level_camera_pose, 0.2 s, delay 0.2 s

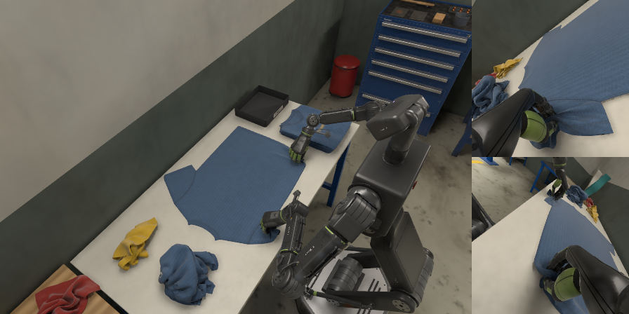R 272 1280 1170, 0 100 0, -67 0 -75, 7, tips 16 40 121, 21 61 124, 4 64 124, -13 63 122, -28 65 110. L 88 1279 768, -1 100 0, 96 1 -29, 3, tips 16 -40 122, 21 -58 124, 4 -59 124, -12 -55 122, -28 -58 109. Base. Camera 1294, -4 73 69, 100 6 0
R568820543500600500433500425007t500500500i500500500m500500500r500500500l500500500 L522820442499600500596501471003t500500500i500500500m500500500r500500500l500500500 B500500500

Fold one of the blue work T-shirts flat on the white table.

R568821542500600500434500425000t501506499i500495499m500498500r500497500l500497500 L522821442499600500596500471000t501490496i499506498m500502499r500499500
